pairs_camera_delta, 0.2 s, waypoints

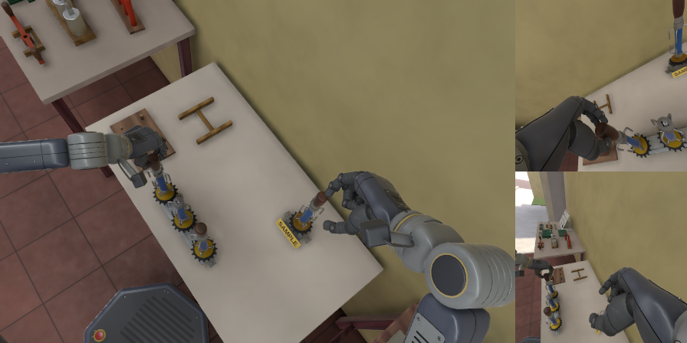R 117 58 593, -52 28 81, 12 -91 39, 24, tips 15 20 124, 15 74 125, 7 43 74, -10 40 66, -22 39 60. L -268 -31 947, -11 38 92, -63 69 -36, 22, tips 15 -28 124, 24 -65 125, 6 -65 125, -10 -40 59, -21 -40 53. Base. Camera 1946, 10 -38 -92

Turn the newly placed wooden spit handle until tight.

R: position x=+0 y=-1 z=+0 grip=+1 thumb thumb_x=+0 thumb_y=+0 thumb_z=+0 index index_x=+0 index_y=-1 index_z=+0 middle middle_x=+0 middle_y=+0 middle_z=+0 ring ring_x=+0 ring_y=+0 ring_z=+0 little little_x=+0 little_y=+0 little_z=-1 | L: position x=-1 y=+1 z=+0 rotation rx=-3.0 ry=+9.0 rz=+20.9 grip=-15 thumb thumb_x=+1 thumb_y=-17 thumb_z=-5 index index_x=-2 index_y=+10 index_z=-3 middle middle_x=+0 middle_y=+8 middle_z=-3 ring ring_x=+0 ring_y=-1 ring_z=-1 little little_x=+0 little_y=+0 little_z=-1 | base forward=+0 left=+0 turn_left=+0.0
